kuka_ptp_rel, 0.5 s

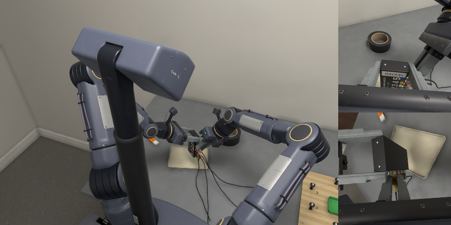R joints 4 64 42 85 -28 48 -8, 462 103 145, -19 55 -82, 71 -50 -50, 10. L joints 27 30 16 131 -45 -28 -6, 484 149 176, 70 -49 -52, -54 -84 7, 55. Torso joints 559. Base. Camera -306 -289 1030, 64 45 -63, 54 -84 -5

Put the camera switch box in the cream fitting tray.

R: PTP_REL {A1 -0.06, A2 -0.18, A3 -0.03, A4 -0.06, A5 0.13, A6 0.98, A7 -0.13}
R: GRIP(21.7)
L: PTP_REL {A1 -0.50, A2 0.14, A3 -0.79, A4 0.04, A5 1.28, A6 -0.86, A7 -1.52}
L: GRIP(44.6)
